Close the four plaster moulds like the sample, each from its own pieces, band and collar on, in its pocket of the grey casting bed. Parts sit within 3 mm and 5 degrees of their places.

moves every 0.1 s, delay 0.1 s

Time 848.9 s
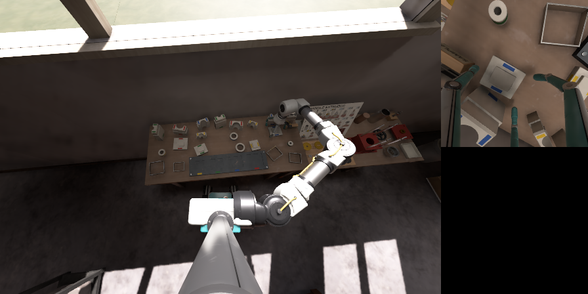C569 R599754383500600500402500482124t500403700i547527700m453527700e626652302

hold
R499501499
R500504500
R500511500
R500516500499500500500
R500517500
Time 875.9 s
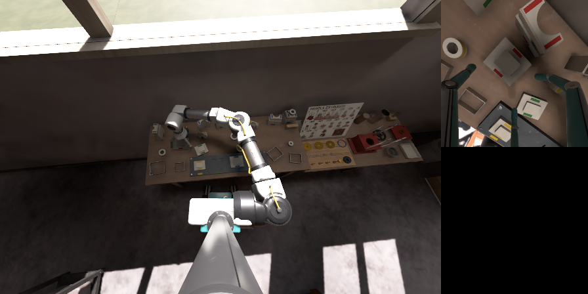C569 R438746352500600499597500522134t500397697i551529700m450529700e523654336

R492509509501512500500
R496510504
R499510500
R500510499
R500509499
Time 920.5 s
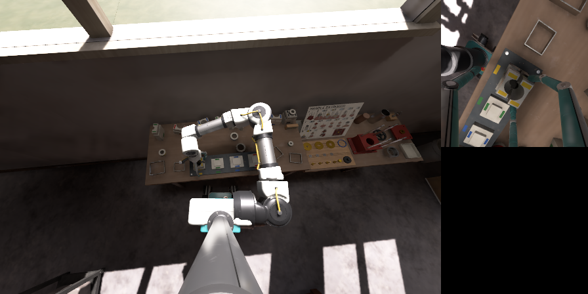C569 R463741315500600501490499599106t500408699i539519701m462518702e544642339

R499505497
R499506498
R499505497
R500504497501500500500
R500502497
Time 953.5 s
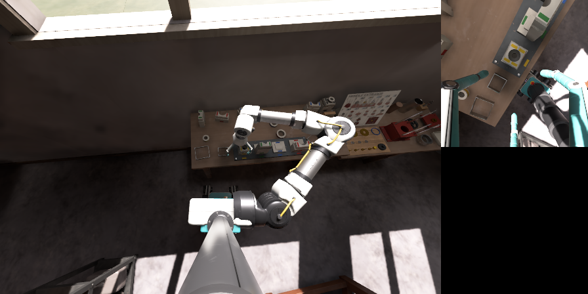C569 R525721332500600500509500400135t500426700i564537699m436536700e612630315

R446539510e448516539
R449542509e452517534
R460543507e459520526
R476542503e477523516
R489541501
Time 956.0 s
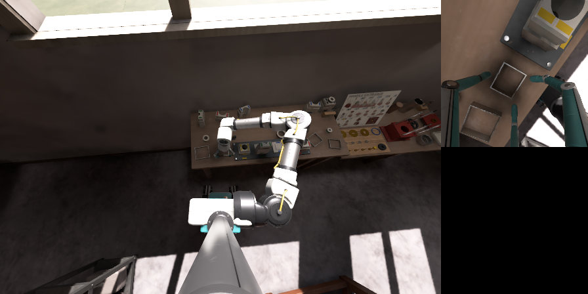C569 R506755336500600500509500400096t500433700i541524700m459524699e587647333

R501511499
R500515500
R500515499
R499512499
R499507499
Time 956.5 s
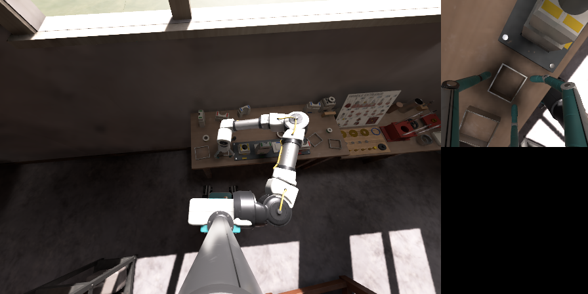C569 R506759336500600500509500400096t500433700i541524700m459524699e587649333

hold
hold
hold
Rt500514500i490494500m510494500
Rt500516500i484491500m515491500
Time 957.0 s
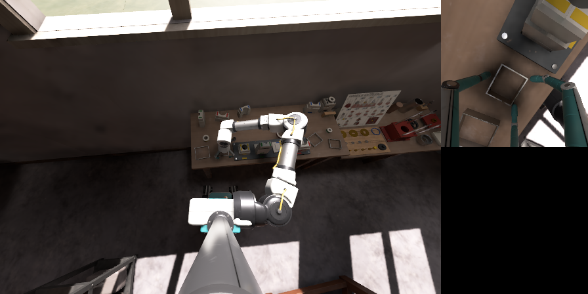C569 R506761336500600500509500400094t500434700i541523700m459524699e586651333

Ri485491500m515491500
Rt500509499i487492499m513492499
Rt500513499i485489498m514489499
Rt500518499i485486497m514487498
Rt500522499i487483496m513484497
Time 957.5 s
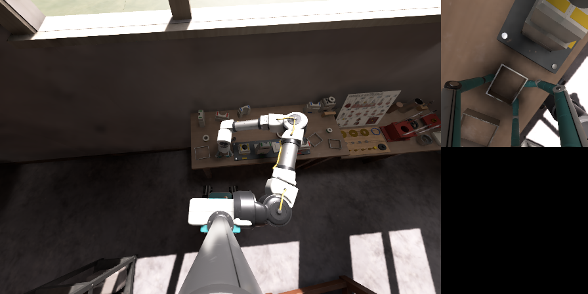C569 R506761336500600500509500400062t500443699i521517700m478517700e586651333

Rt500524498i491481495m509482495
Ri495479495m505481495
hold
hold
hold
R499492499
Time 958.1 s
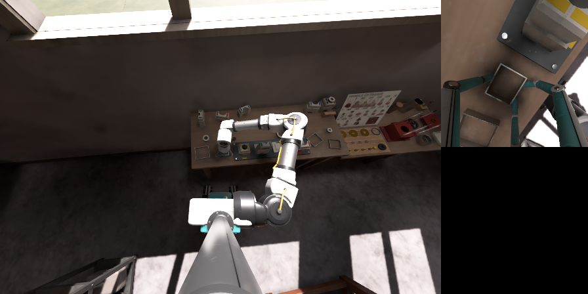C569 R506761336500600500509500400060t500442699i521514700m479514700e586651333

R499482499
R502467499
R507454499
R519444499e529467483
R532438500e541463474
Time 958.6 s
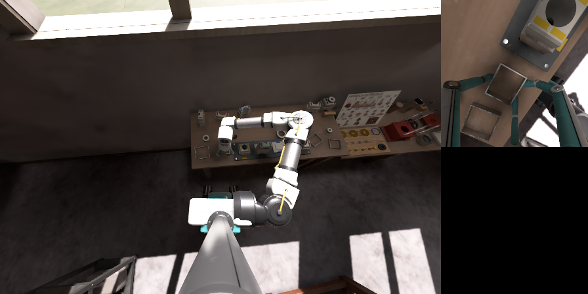C569 R508751336500600500509500400060t500441699i521514700m479514700e589646332

R549439500e556467462
R561444500500499500500e564476452
R566455500e564485447
R563467500
R551480500
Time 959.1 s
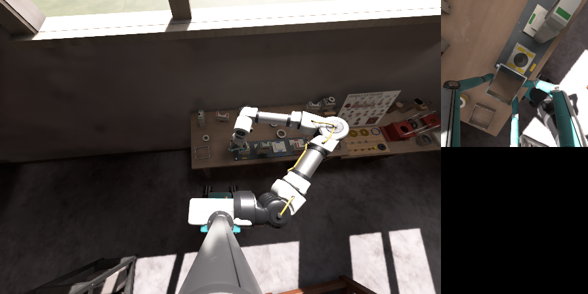C569 R530729337500600501510501400060t500441699i521514700m479514700e611634317

R538491500
R522501500
R510508500
R503513500
R500516499500500499500
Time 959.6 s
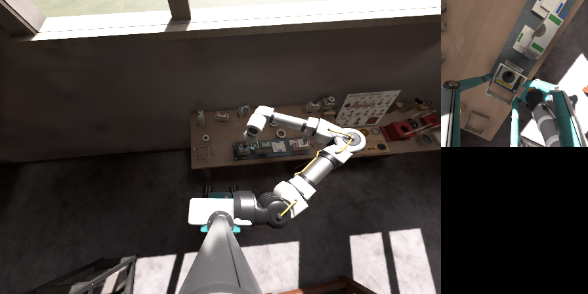C569 R542727337500600500510500401060t500441699i521514700m479514700e622635305

R499517499
R499517499
R498516499
R499513499
R499508499
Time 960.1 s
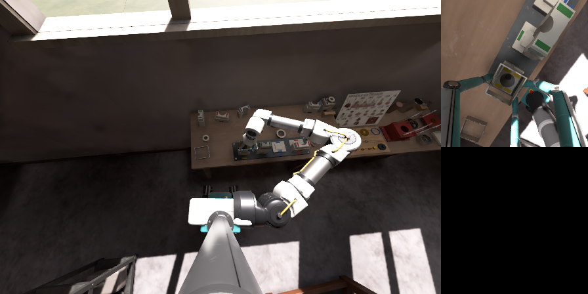C569 R543735337500600500510500401060t500441699i521514700m479514700e622638306

hold
hold
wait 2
R499500499
R498501499e500498499
R498503498500501500500
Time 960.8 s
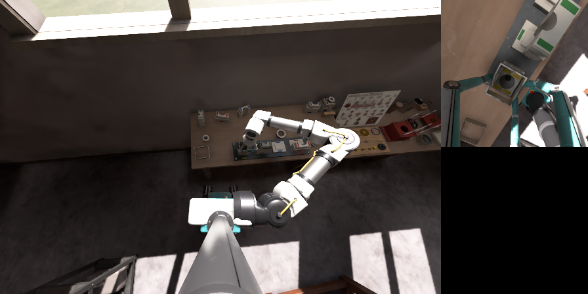C569 R543737337500600500510500401060t500441699i521514700m479514700e622639307

R498505499
R499506498
R499506499
R499506499
R499506499
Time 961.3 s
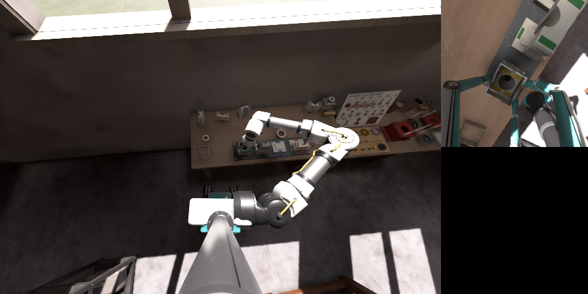C569 R543739337500600500509500400060t500441699i521514700m479514700e621639307

R499506499
R499506499
R499506499
R499506499
R499506499
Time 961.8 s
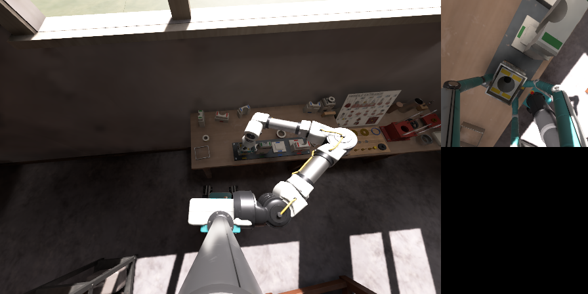C569 R543742337500600500509500400060t500441699i521514700m479514700e621641308

R499506499
R499506499
R499506499
R499506499
R499505499
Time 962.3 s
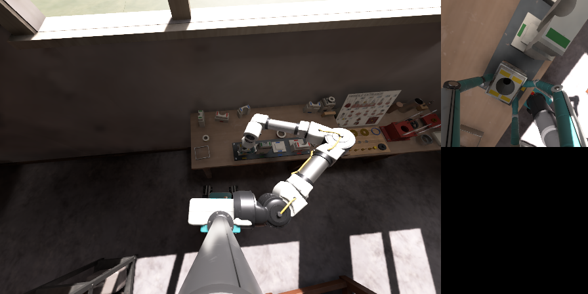C569 R543745337500600500509500400060t500441699i521514700m479514700e621642309

hold
hold
Rt500493500i504502500m496502500
Rt500481499i517510501m483510501
Rt500477497i519511502m481511502
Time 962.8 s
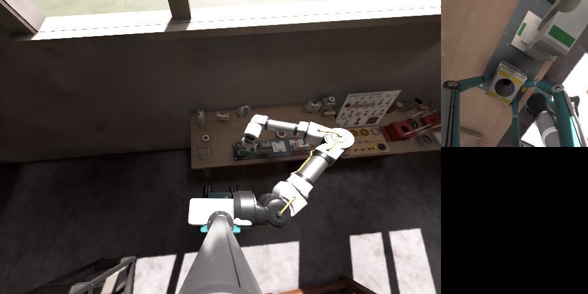C569 R543746337500600500509500400065t500438699i523515700m477515700e621643309

R499500499499500499500t500488499i518510501m482510501
Rt500505501i511506499m488506499
Rt500511502i505502498m495502498
Rt500509502i501500499m499499499
Rt500505501
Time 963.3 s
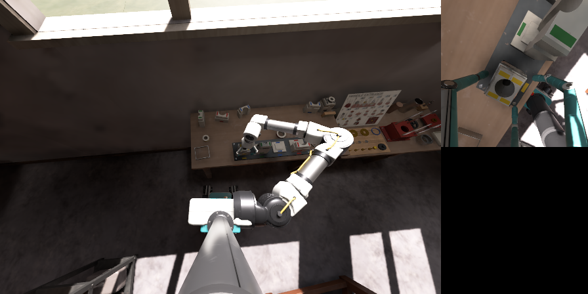C569 R543747337501600499509499400105t500429699i545527700m455527700e620643309

Ri499499500m501499500
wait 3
R499491499
R499483499
R498471499
R497463500e505485492
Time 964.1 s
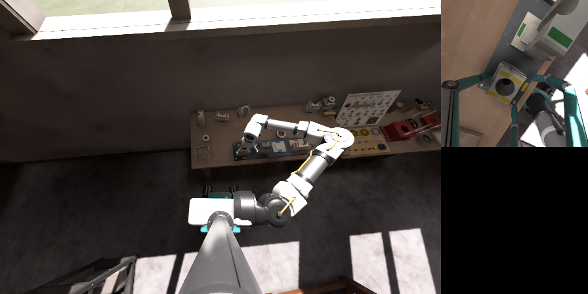C569 R543745337501600499509499400101t500432700i544526700m455526700e620642309

R490462503e499482498
R480467507500500500500e491483507
R464477513e476486522
R450485520
R436494526
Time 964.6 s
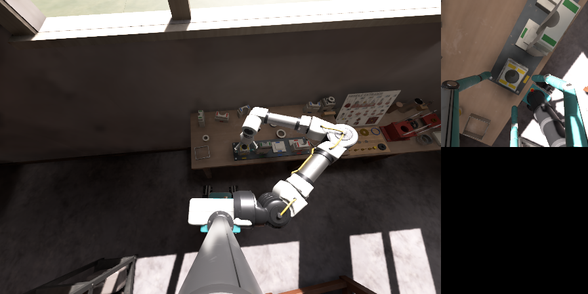C569 R537732339501600499509499400101t500432700i544526700m455526700e617636311

R427501529501500500500
R422507531501500501500
R420511531e430509539
R420514532e427512534
R421516531e428515528
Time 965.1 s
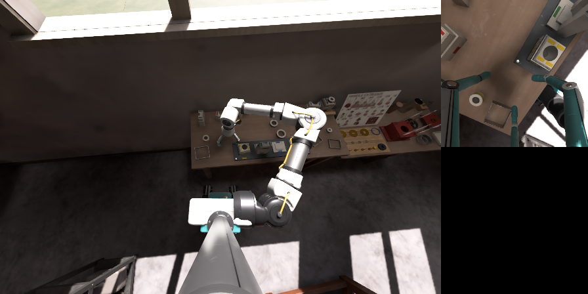C569 R509732351501600499509499400101t500432700i544526700m455526700e590636330

R424518530502499501500e430518522
R430519528
R443520523
R457521517
R473521510
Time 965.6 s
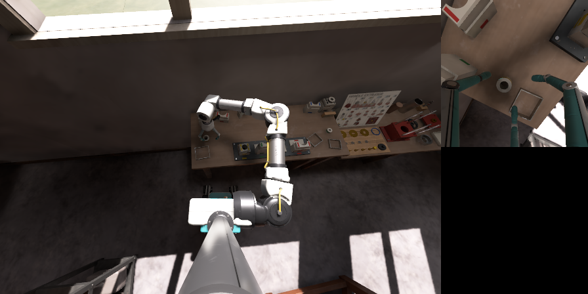C569 R479740364501600499510499401101t500432700i544526700m455526700e561643339

R486520505501500501500
R494519501
R498517500
R499515499
R499511499
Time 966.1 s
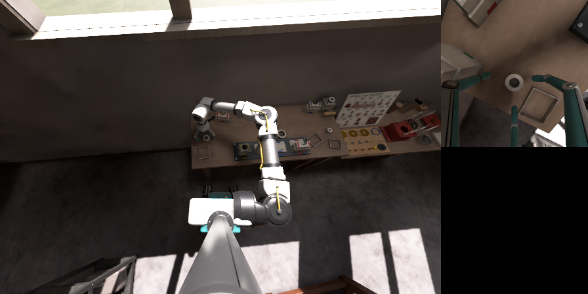C569 R473749366500600500510500401101t500432700i544526700m455526700e554649340

R499507499
hold
hold
hold
hold
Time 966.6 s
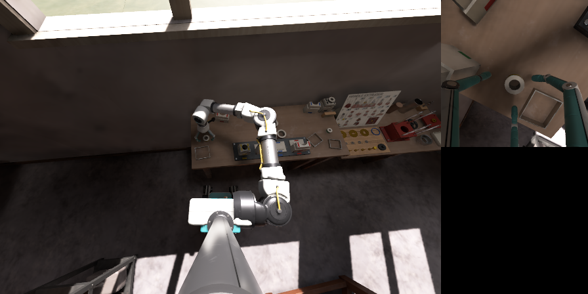C569 R473752367500600500510500401101t500432700i544526700m455526700e553651340

Rt500524500i490494500m510494500
hold
Rt500520500i493496500
Rt500507500
hold
hold
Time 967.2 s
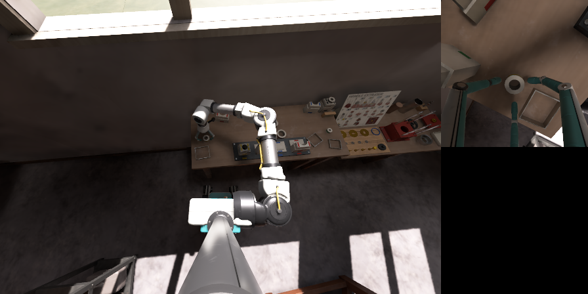C569 R472752367500600500510500401068t500459700i535521700m465520700e553651340

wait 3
R500501499
R501505500
R501512500
R501518500
R500518499
R499514499
